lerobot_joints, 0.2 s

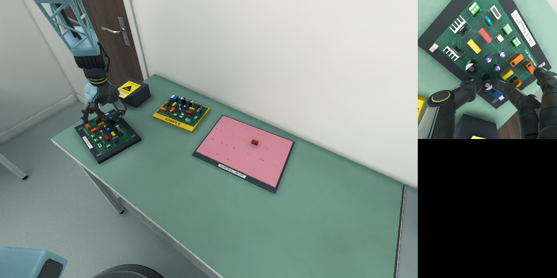R joints 17 48 26 103 -24 34 -71, 724 54 61, 0 10 -99, -3 99 10, 16, tips 0 -21 176, 30 95 176, 0 19 178, -30 95 176. Torso joints 562. Camera 96 -399 674, 66 4 -75, 7 -100 1
{"j1.pos": 17.1, "j2.pos": 48.1, "j3.pos": 25.8, "j4.pos": 103.1, "j5.pos": -23.7, "j6.pos": 33.8, "j7.pos": -70.7, "grip.pos": 11, "thumb_x.pos": 0.0, "thumb_y.pos": -20.9, "thumb_z.pos": 175.8, "index_x.pos": 30.3, "index_y.pos": 94.6, "index_z.pos": 176.2, "middle_x.pos": 0.0, "middle_y.pos": 18.8, "middle_z.pos": 177.7, "ring_x.pos": -30.3, "ring_y.pos": 94.7, "ring_z.pos": 176.4, "t1.pos": 561.6}

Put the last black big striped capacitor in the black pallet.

{"j1.pos": 17.1, "j2.pos": 48.4, "j3.pos": 25.8, "j4.pos": 103.1, "j5.pos": -24.0, "j6.pos": 33.5, "j7.pos": -70.9, "grip.pos": 1, "thumb_x.pos": 0.0, "thumb_y.pos": -13.4, "thumb_z.pos": 173.2, "index_x.pos": 30.3, "index_y.pos": 94.2, "index_z.pos": 176.3, "middle_x.pos": 0.0, "middle_y.pos": 7.8, "middle_z.pos": 174.1, "ring_x.pos": -30.3, "ring_y.pos": 94.5, "ring_z.pos": 176.5, "t1.pos": 561.6}
